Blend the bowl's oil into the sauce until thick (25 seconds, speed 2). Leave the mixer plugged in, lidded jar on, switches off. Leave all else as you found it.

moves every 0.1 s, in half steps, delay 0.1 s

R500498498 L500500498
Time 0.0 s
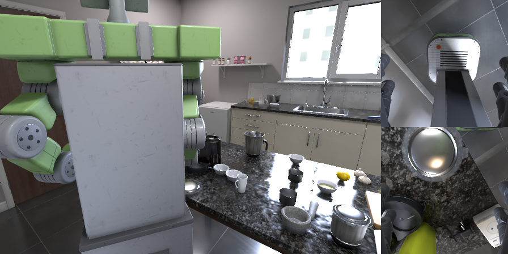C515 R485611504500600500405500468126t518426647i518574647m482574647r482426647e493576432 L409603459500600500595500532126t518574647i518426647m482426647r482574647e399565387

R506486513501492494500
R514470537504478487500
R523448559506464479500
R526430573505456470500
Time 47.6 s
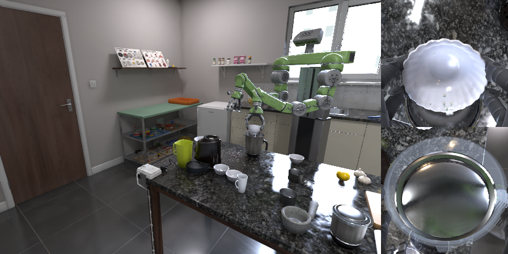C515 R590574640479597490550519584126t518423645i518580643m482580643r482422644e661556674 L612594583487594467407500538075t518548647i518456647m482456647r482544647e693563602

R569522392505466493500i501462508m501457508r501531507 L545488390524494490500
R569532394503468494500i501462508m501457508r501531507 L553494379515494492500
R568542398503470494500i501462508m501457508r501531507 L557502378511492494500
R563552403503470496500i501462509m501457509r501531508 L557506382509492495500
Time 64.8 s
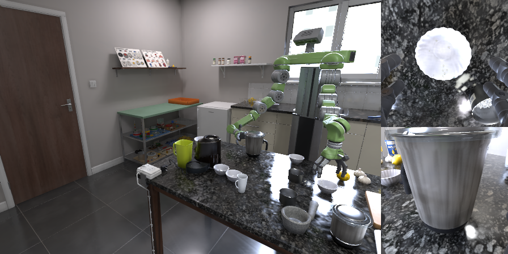C515 R612630613532510406405500468126t518417641i518584641m482585640r482415640e653577683 L678628482500600500400500498106t518561647i518440647m482439647r482561647e713564550

R519506446i500495503m500496503r500506503
R519504446m500497501
R520504453t500502501
R513502474t500501500i500496502m500494502r500505502
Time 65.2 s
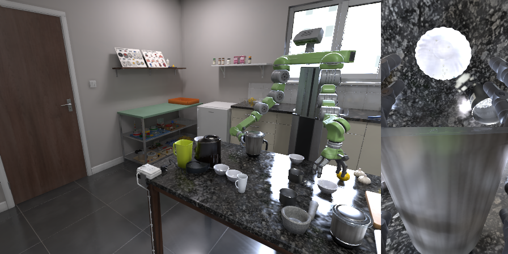C515 R616632599532510406405500468126t518420643i518579644m482578644r482421644e655578677 L678628482500600500400500498106t518561647i518440647m482439647r482561647e713564550

Rt500508503i500484506m500484506r500517506
R500498502t501500500i500498501m500501500r500501501
Rt500511505i500485505m500488504r500513505
R502498502t500498500i500501499m500500499r500500499
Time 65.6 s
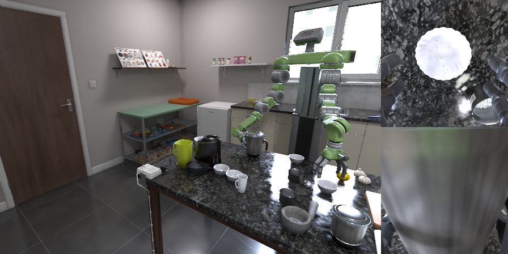C515 R616632598531510406405500468126t519425645i518570648m482571647r482429647e655578676 L678628482500600500400500498106t518561647i518440647m482439647r482561647e713564550

Rt500503502i500497499m500495500r500503499
Rt500503500i500505498m500498499r500499498
Rt500507501m500497500r500502499
Rm500496500r500504500
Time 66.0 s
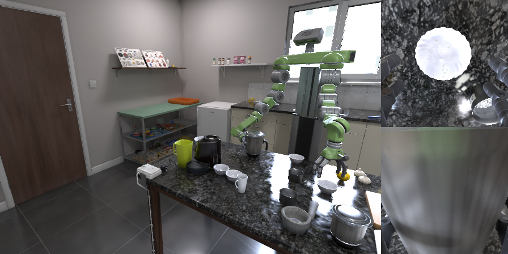C515 R616632598531510406405500468124t518431647i518571647m482565647r482433647e655578676 L678628482500600500400500498106t518561647i518440647m482439647r482561647e713564550

Rt500505500m500496500r500504500
Rt500503500m500501500r500504500
Rt500506501i500488503m500490502r500510502
Rt500516503i500473505m500474503r500525503
